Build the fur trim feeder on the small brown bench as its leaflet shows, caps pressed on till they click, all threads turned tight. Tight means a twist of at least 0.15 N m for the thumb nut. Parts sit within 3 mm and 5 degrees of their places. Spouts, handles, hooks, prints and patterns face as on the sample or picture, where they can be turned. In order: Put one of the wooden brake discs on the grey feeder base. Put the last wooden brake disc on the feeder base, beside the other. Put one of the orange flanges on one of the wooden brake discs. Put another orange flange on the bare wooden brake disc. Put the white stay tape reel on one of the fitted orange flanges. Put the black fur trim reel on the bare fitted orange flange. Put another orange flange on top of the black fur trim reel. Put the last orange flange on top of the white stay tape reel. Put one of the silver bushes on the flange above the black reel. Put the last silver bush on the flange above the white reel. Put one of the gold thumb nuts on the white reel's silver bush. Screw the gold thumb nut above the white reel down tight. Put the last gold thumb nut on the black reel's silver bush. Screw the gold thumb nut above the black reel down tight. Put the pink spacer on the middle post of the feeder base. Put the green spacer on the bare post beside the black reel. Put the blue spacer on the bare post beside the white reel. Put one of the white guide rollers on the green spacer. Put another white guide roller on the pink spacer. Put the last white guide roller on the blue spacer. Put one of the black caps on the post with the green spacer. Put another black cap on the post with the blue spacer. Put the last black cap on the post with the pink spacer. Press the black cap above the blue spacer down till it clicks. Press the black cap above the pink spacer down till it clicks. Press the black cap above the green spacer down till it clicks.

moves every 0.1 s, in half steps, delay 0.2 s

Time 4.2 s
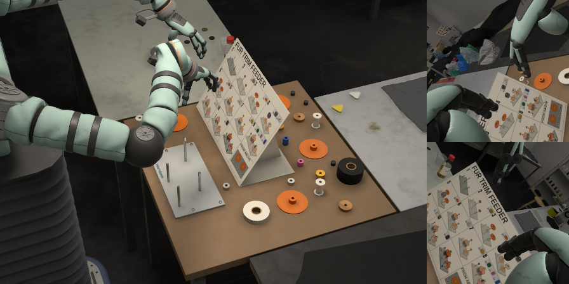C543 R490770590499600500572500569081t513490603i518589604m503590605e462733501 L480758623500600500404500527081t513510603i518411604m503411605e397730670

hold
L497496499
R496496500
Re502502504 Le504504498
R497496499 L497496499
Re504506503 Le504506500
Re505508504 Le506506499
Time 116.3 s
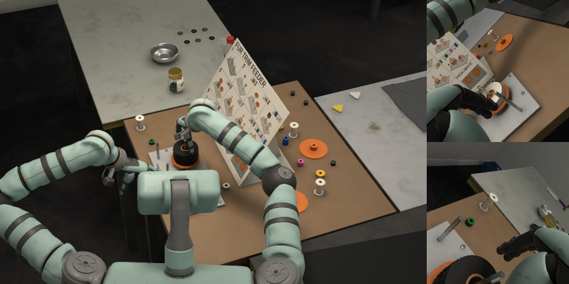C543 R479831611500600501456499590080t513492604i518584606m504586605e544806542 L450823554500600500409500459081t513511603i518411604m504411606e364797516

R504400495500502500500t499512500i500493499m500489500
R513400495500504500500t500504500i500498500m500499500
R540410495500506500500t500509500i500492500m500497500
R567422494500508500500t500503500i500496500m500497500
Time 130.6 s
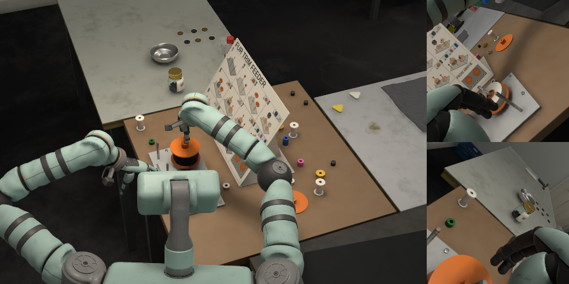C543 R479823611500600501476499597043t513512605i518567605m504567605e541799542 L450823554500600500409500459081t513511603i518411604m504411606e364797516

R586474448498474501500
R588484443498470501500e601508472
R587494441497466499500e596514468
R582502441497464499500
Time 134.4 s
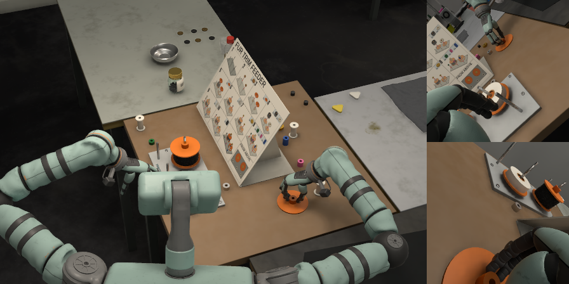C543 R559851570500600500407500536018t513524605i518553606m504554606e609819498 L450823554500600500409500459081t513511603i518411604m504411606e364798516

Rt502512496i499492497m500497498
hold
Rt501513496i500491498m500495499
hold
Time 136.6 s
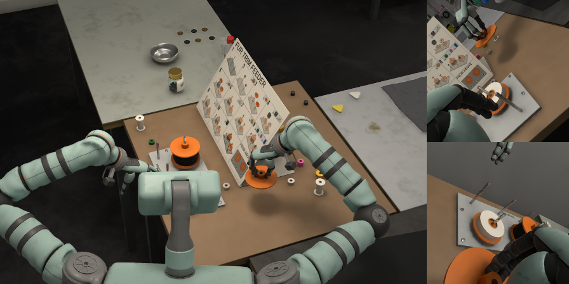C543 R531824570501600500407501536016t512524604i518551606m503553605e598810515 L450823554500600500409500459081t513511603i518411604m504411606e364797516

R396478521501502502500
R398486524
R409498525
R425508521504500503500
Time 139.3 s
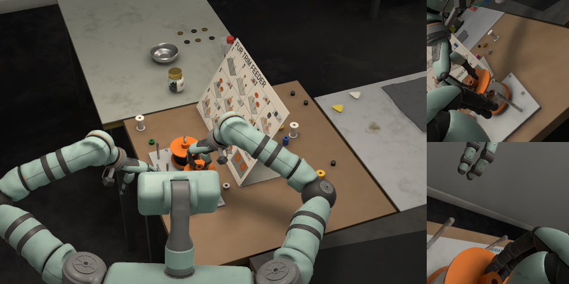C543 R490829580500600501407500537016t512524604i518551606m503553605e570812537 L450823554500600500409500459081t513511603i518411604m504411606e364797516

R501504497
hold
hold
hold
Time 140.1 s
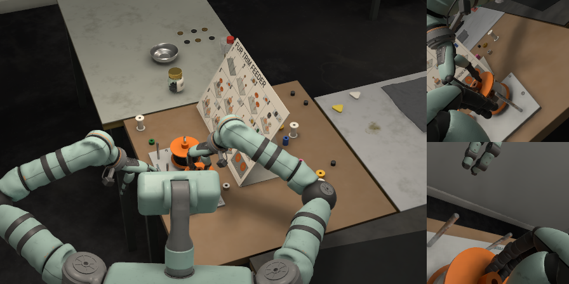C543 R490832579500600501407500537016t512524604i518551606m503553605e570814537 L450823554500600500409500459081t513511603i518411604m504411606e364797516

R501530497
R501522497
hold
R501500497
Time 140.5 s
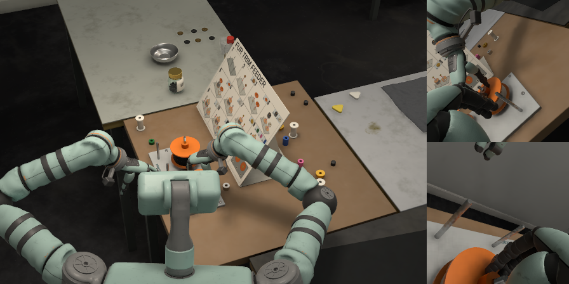C543 R490839579500600501407500537016t512524604i518551606m503553605e571818536 L450823554500600500409500459081t513511603i518411604m504411606e364797516

hold
hold
Rt501509498i499494498m500496499
Rt500503499i500498499m500499499
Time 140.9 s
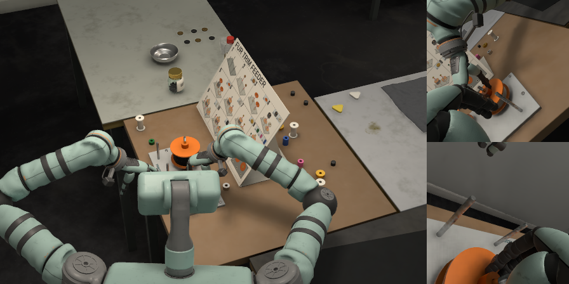C543 R490840579500600501407500537016t512524604i518551606m503553605e571819536 L450823554500600500409500459081t513511603i518411604m504411606e364797516

Rt500499500i500501500m500501500
Rt500499500i500501500m500502500
Rt500499500i500502500m500502500
R501494497t500498500i500502500m500503500
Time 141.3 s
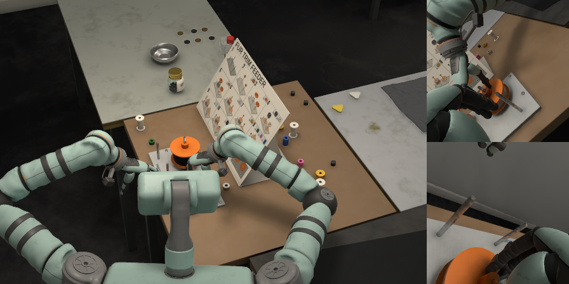C543 R490840579500600501407500537018t512522605i518552606m503554605e571819536 L450823554500600500409500459081t513511603i518411604m504411606e364797516

R501476497500498500500t500495500i500507500m500506500
R502456499500500500500t500490500i500512500m500511500
R504440498500504500500i500512500m500510500
R508432498500508500500
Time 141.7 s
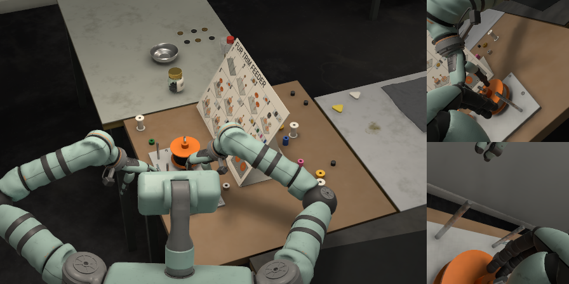C543 R490837579500600500407500536026t512519605i518557606m503558606e571818536 L450823554500600500409500459081t513511603i518411604m504411606e364798516

R522442500500512500500
R539466502500516500500t501499500
R557496509500522500500
R566524513500528500500
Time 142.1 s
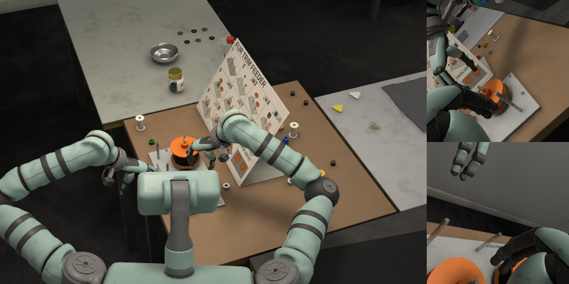C543 R493825580500600500410500543043t512512605i518567606m503567606e571810536 L450823554500600500409500459081t513511603i518411604m504411606e364797516

R563548512500530500500
R553564511500530500500
R536566508500524500500
R522562504500516500500
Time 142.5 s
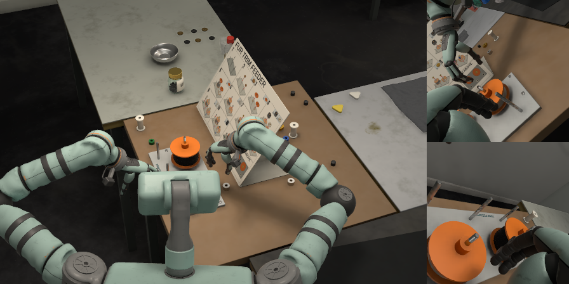C543 R506833583500600500421500561043t513511605i518567606m503567606e581812531 L450823554500600500409500459081t513511603i518411604m504411606e364798516

R510548502
R504532498
R501514497
hold
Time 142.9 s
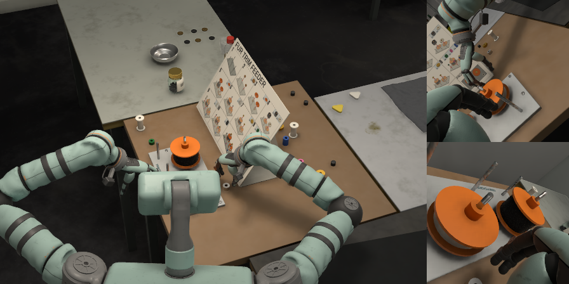C543 R510845584499600500427500569043t513511605i518567606m503567606e586818527 L450823554500600500409500459081t513511603i518411604m504411606e364798516

R499496498
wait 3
R499506498t500506500i500494500m501494500
R499516498t500512500i500488500m501488500
R500520500t500512500i500487500m500487500
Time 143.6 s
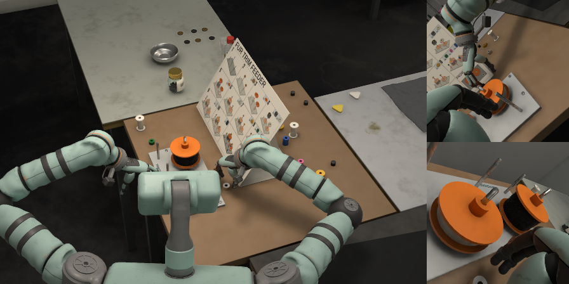C543 R510847584500600500427500569043t513511605i518567606m503567606e586820527 L450823554500600500409500459081t513511603i518411604m504411606e364797516

R500520500t500512500i500487500m500487500
R499514498t500509500i500492500m500494500
R501508497t500501499i500495499m500495499
Rt500503498i500496498m500499498
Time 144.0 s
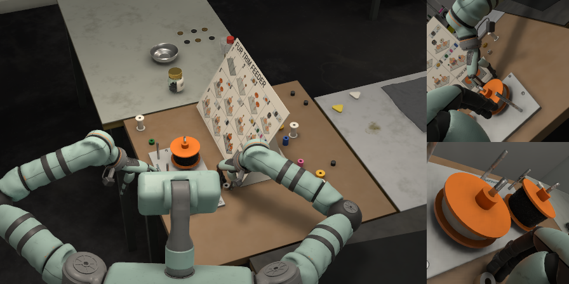C543 R510851584500600500427500569018t513523605i518554606m503553606e586822527 L450823554500600500409500459081t513511603i518411604m504411606e364798516

Rt501508497i499493497m500497498
Rt501513496i499493497
hold
Rt501510497i500494498
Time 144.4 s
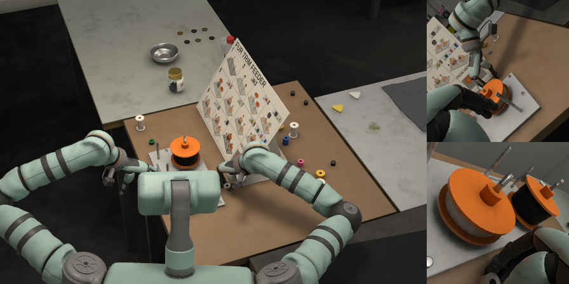C543 R510853584500600500427500569014t513524604i518551605m503551605e586823526 L450823554500600500409500459081t513511603i518411604m504411606e364798516

Rt501508498
hold
hold
Ri499495498
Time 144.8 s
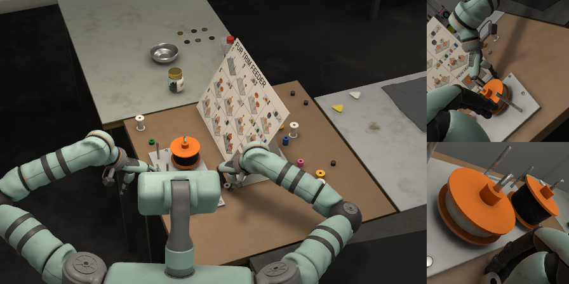C543 R510853584500600500427500569014t513524604i518551605m503551605e586823526 L450823554500600500409500459081t513511603i518411604m504411606e364798516

hold
R499494498
R499488498
R501474497
R499460498
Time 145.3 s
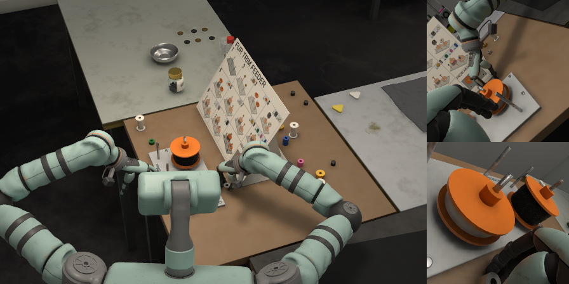C543 R510852584500600500427500569014t513524604i518551605m503551605e586823526 L450823554500600500409500459081t513511603i518411604m504411606e364797516

R493448504500502500500
R484442513
R468440530500502500500
R453440545500504500500
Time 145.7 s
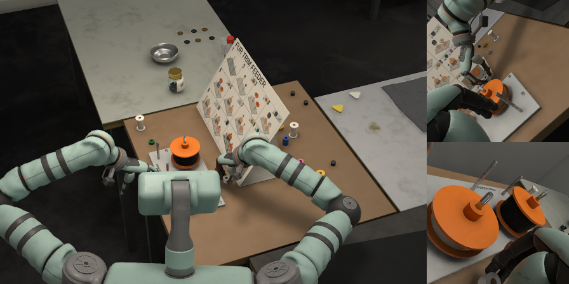C543 R509844585500600500428500569014t513524604i518551605m503551605e585819528 L450823554500600500409500459081t513511603i518411604m504411606e364797516

R444438549502504499500
R440438549502506499500t501510497i500493498
R440438549t501511497i500492498m500497499
R441440547503506501500t501512497m500496499
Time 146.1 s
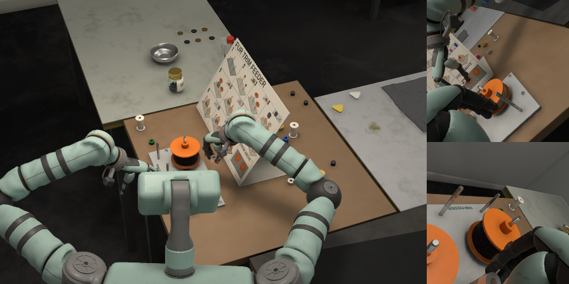C543 R499831595500600500430500571014t513524604i518551605m503551605e573811535 L450823554500600500409500459081t513511603i518411604m504411606e364797516

R443442543i499492498
R447446541503504501500t501511497
R456458532
R466474522
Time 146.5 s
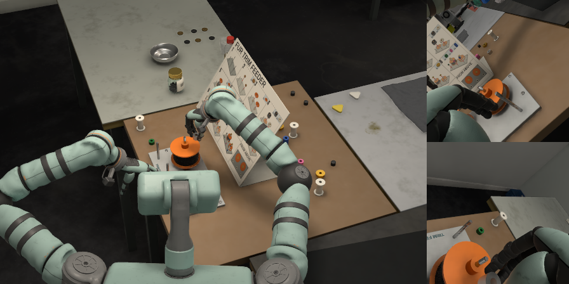C543 R486818606500600499432500573014t513525604i518551606m503551605e553802541 L450823554500600500409500459081t513511603i518411604m504411606e364797516

R480500513503502501500
R492524506
R500530500
R503526496
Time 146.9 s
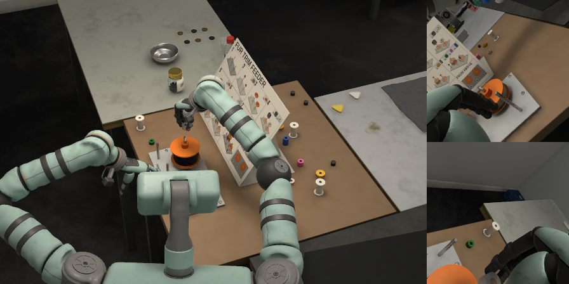C543 R479816611500600500433500574014t513525604i518551606m503551605e540798541 L450823554500600500409500459081t513511603i518411604m504411606e364797516

R503512496
R501502497
hold
hold
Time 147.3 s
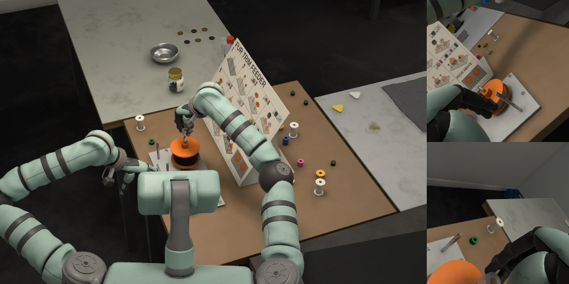C543 R479821611500600501433499574014t513525604i518551606m503551605e541801542 L450823554500600500409500459081t513511603i518411604m504411606e364797516

R501504497
R497508499
R499508498
R500506496
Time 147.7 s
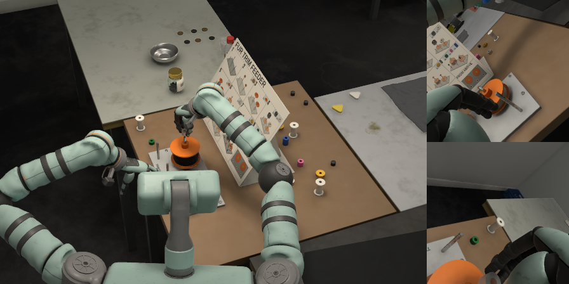C543 R478822611500600500433499574014t513525604i518551606m503551605e541802542 L450823554500600500409500459081t513511603i518411604m504411606e364797516

R503504496
R503504496
R503504496
R503504496
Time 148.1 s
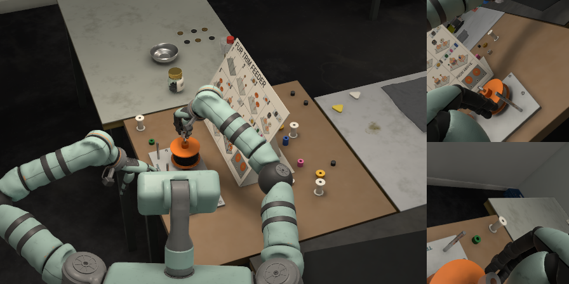C543 R478824611500600500433499574014t513525604i518551606m503551605e541803542 L450823554500600500409500459081t513511603i518411604m504411606e364797516

R501504497
R501504497
R503502496
hold
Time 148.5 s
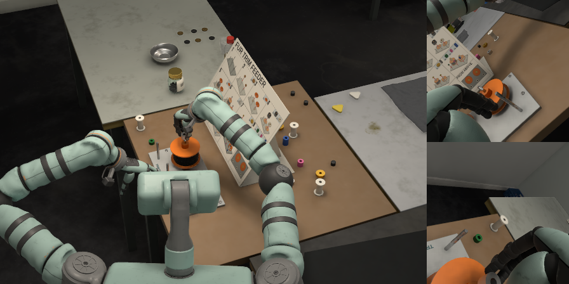C543 R478826611500600501433499574014t513525604i518551606m503551605e541804542 L450823554500600500409500459081t513511603i518411604m504411606e364797516

hold
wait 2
R500504496
R500512496
R503518496
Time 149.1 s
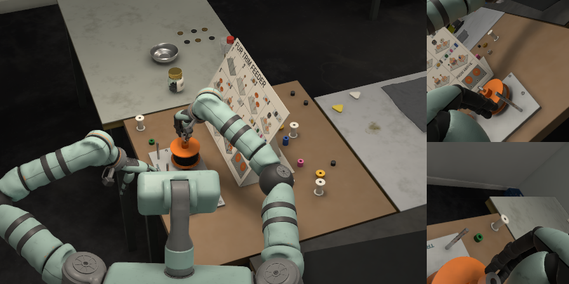C543 R478826611500600501433499574014t513525604i518551606m503551605e542804542 L450823554500600500409500459081t513511603i518411604m504411606e364797516

R503518496
R501510497
hold
hold
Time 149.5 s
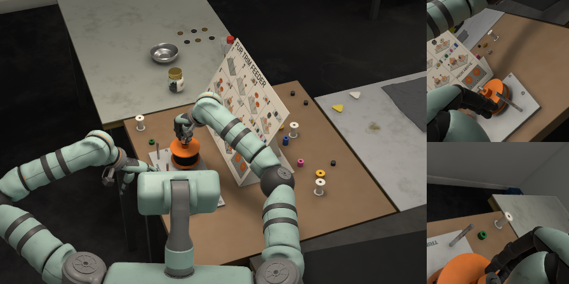C543 R478830611500600501433499574014t513525604i518551606m503551605e543807543 L450823554500600500409500459081t513511603i518411604m504411606e364797516

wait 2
R503496496500498500500t500506499i500496499m500498499
Rt500501500i500499500m500499500
Rt500499500i500501500m500501500
R501496497500502500500t500499500i500502500m500502500
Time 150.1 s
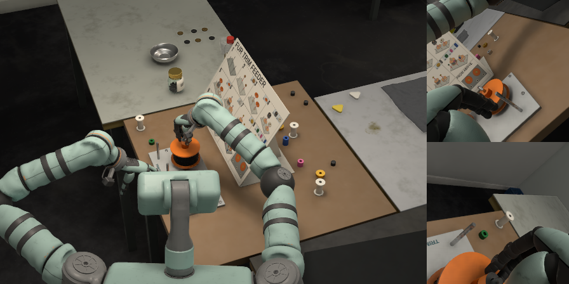C543 R478831611500600500433499574014t513524604i518551606m503551605e543807543 L450823554500600500409500459081t513511603i518411604m504411606e364797516

Rt500498500i500502500m500503500
R503494496500498500500t500498500i500503500m500503500
R503478496t500492500i500510500m500510500
R503460496t500488500i500514500m500513500
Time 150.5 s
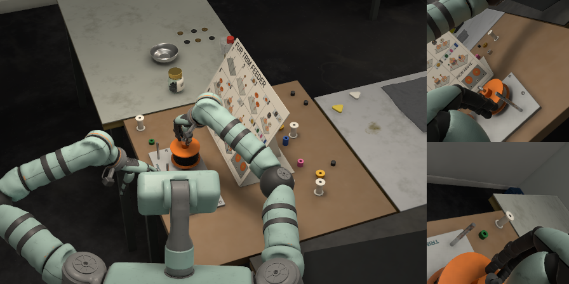C543 R478831611500600500433500574018t513522604i518553606m503553606e542807543 L450823554500600500409500459081t513511603i518411604m504411606e364797516

R510454493t500491500
R519454488500498500500i500506499m501506500
R543464480500496500500
R567474469501496502500
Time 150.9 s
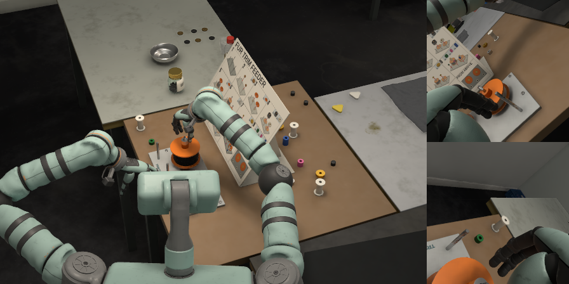C543 R478824611500600500432500574040t512513605i518566606m503565606e541803542 L450823554500600500409500459081t513511603i518411604m504411606e364797516

R584482463501496502500
R593484458501494502500
R594488451501494502500
R590492444501496502500
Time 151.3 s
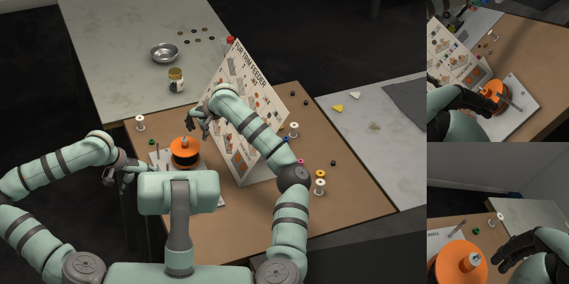C543 R491819606499600501430499572044t512511604i518567605m504567606e556803541 L450823554500600500409500459081t513511603i518411604m504411606e364797516

R587496437501496502500e593508454
R582498432501496502500
R579498427501492502500
R576502424499488503500
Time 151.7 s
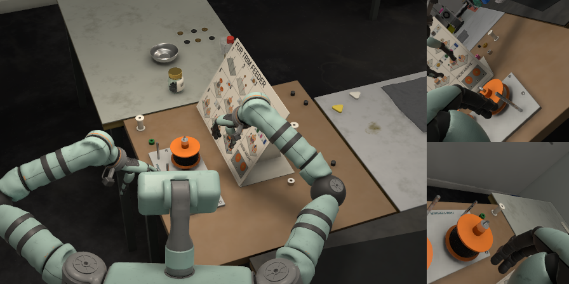C543 R510817594498600503428496569044t512511604i518567605m504567606e577806532 L450823554500600500409500459081t513511603i518411604m504411606e364797516

R571506425498484501500
R572508426496482497500
R576516438495480496500
R579524457495478496500
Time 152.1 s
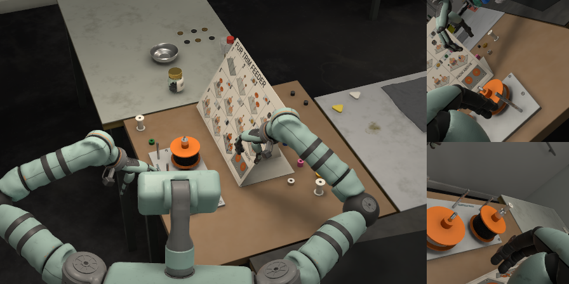C543 R527818578496600505423494563044t512511604i518567605m504567606e595807518 L450823554500600500409500459081t513511603i518411604m504411606e364797516

R577536487496480497500
R572544517496482497500
R561550543496484497500
R549554560498488496500
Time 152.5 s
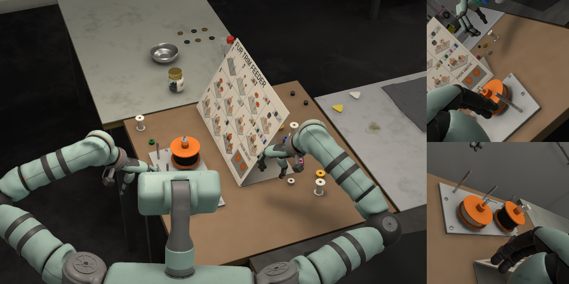C543 R545825570498600502413497549044t512511604i518567605m504567606e605810504 L450823554500600500409500459081t513511603i518411604m504411606e364797516

R542554564500490496500
R538550559501492497500
R527544542501494497500
R516538526
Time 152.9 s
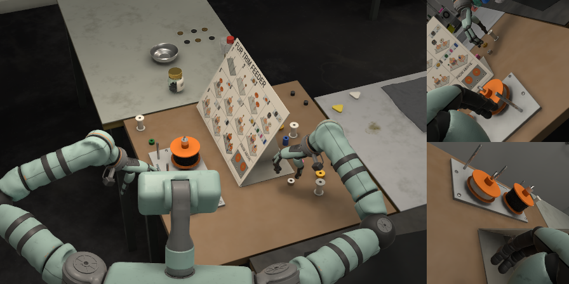C543 R555836582499600500409499542044t512511604i518567605m504567606e602815510 L450823555500600500409500459081t513511603i518411604m504411606e364797516

R506532512
R502524504
R499512498
R499502498500500500500
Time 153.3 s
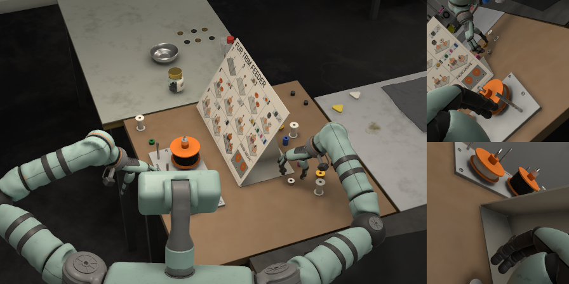C543 R560845589500600500408500539044t512511604i518567605m504567606e599820514 L450823554500600500409500459081t513511603i518411604m504411606e364797516

hold
hold
hold
hold
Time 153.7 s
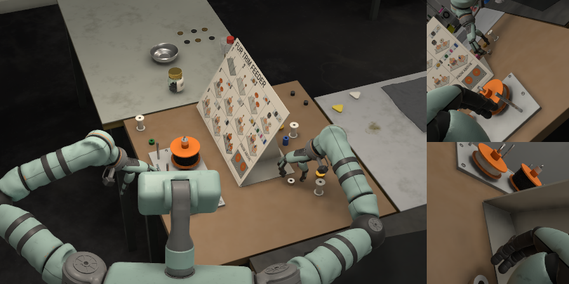C543 R560847589500600500408500539044t512511604i518567605m504567606e599821514 L450823554500600500409500459081t513511603i518411604m504411606e364797516

R498496496
hold
hold
R499496498
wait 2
R497506499t500506500i500495500m500494499
R497516499t500512500i500489500m500488499
R500520500t500512500i500488500m500488500
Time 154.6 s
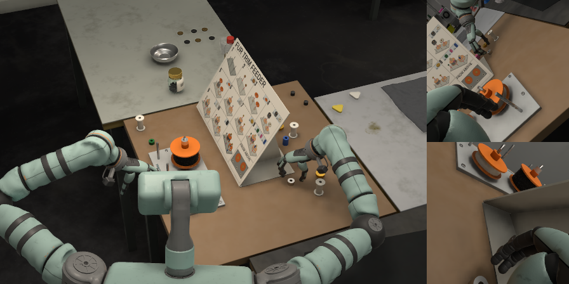C543 R559847589500600500408500539044t512511604i518567605m504567606e599821514 L450823554500600500409500459081t513511603i518411604m504411606e364797516

R500518500t500511500i500488500m500488500
R497514499t500506500i500494500m500498500
R498508496t501504499m500499499
Rt501508498i499496499m500498499
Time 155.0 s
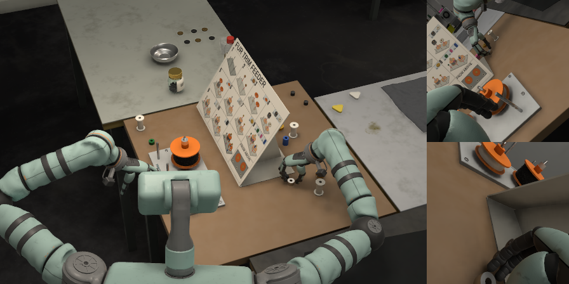C543 R559851589500600500408500539019t512523605i518555605m504554605e599824514 L450823554500600500409500459081t513511603i518411604m504411606e364797516

R499498498t501510497i499494498m500496499
Rt500505498i499496498m500497499
Rt500507498i500495498m500496499
hold
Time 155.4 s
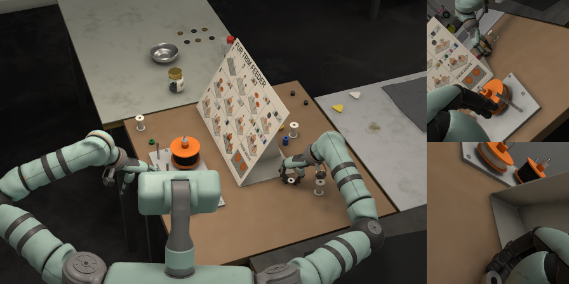C543 R559853589500600500408500539015t513526604i518553605m504553605e599824513 L450823554500600500409500459081t513511603i518411604m504411606e364797516

hold
hold
hold
hold
Rt501509498i499495499
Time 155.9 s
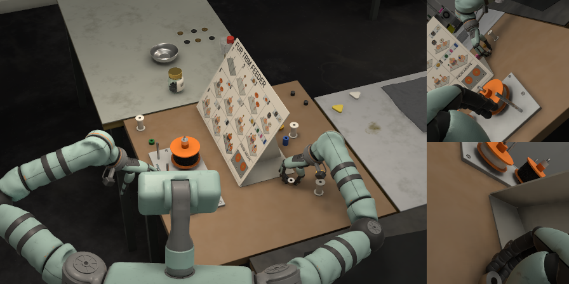C543 R559853589500600500408500539014t513525604i518552605m503553605e599824514 L450823554500600500409500459081t513511603i518411604m504411606e364797516

R501494497
R501488497
R499474498m500496499
R498460496t500509497i500494498
R492452484
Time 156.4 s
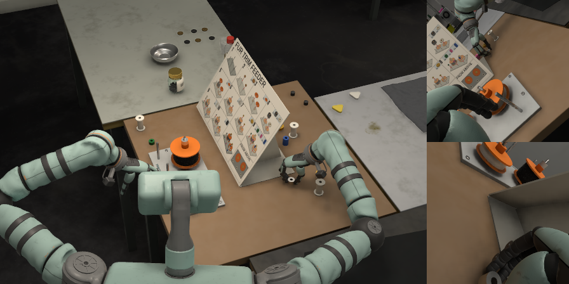C543 R559851589500600500408500539014t513526604i518553605m503553605e599824514 L450823554500600500409500459081t513511603i518411604m504411606e364797516

R483450471i500493498
R469446453t500510497
R455442440t501511497m501495498
R441442443
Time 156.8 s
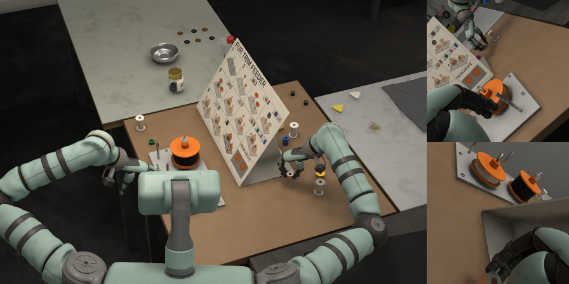C543 R556842585500600500408500539014t512526604i518552605m503553605e600820513 L450823554500600500409500459081t513511603i518411604m504411606e364797516

R429442454
R418444473
R411448490
R408452501
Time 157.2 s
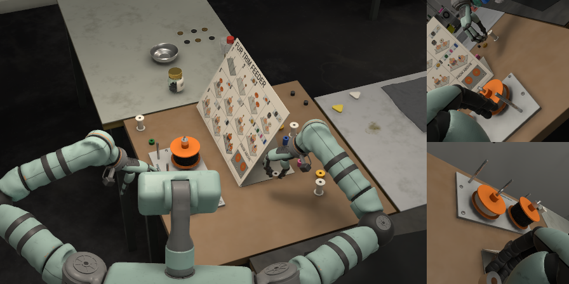C543 R543830574501600501408500539014t512526604i518552605m504552605e602813510 L450823554500600500409500459081t513511603i518411604m504411606e364797516

R406456506
R405458509
R406462511
R404468511
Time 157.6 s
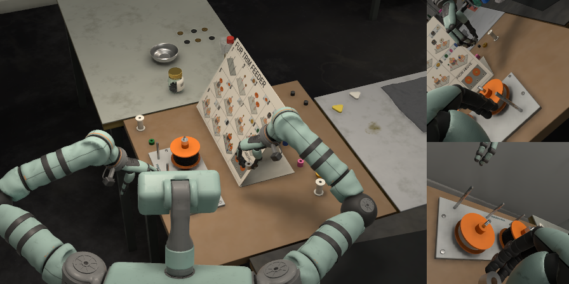C543 R523820575501600500408500539014t512526604i518552605m504552605e593809521 L450823554500600500409500459081t513511603i518411604m504411606e364797516

R404472510501502502500
R410480509
R422492507
R444510505
